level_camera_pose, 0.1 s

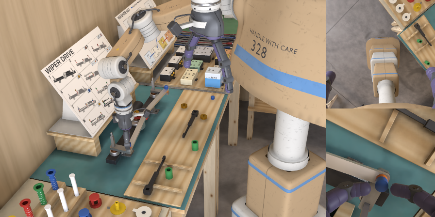R -182 822 1062, -2 100 3, 9 3 -100, 24, tips 0 -21 130, 0 20 131. L 69 389 738, 0 100 0, -54 0 84, 126, tips 0 75 146, 0 -74 147. Base. Camera 915, -4 54 84, 100 7 0
R455706515498600503509503400024t500500500i500500500 L517597435500600500446500584126t500500500i500500500 B500500500

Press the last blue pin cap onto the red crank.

R457702518498600503509503400024
